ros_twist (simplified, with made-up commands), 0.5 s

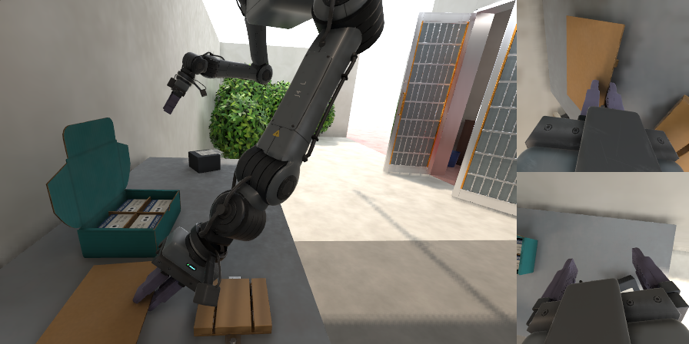R 374 -228 275, 52 3 -85, 5 -100 0, 94. L 416 482 29, 69 -15 -71, -69 14 -71, 16. Base. Camera 360 835 362, -32 -89 -32, -94 33 5

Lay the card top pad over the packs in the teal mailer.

right_twist: {linear: {x: 0.000, y: 0.000, z: 0.000}, angular: {x: 0.00, y: 0.00, z: 0.00}}
right_gripper: {position: 0.094}
left_twist: {linear: {x: 0.016, y: -0.002, z: 0.072}, angular: {x: 0.00, y: 0.00, z: 0.00}}
left_gripper: {position: 0.000}
cmd_vel: {linear: {x: 0.000, y: 0.000}, angular: {z: 0.000}}
